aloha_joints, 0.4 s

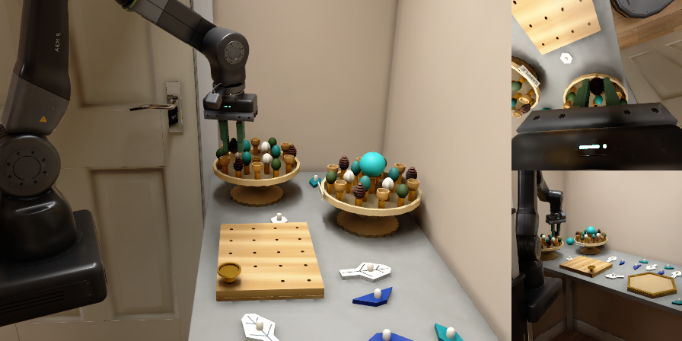R joints -11 25 98 6 52 -46, 492 41 197, 8 11 -99, -81 59 0, 23. Torso joints 469. Base. Camera 149 -915 559, 35 85 -39, 92 -39 -1
[-0.199, 0.435, 1.704, 0.113, 0.905, -0.811, 0.21, 0.469, 0.000, 0.000, 0.000]

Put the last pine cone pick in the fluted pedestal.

[-0.371, 0.519, 1.551, 0.092, 0.955, -0.623, 0.18, 0.469, 0.000, 0.000, 0.000]
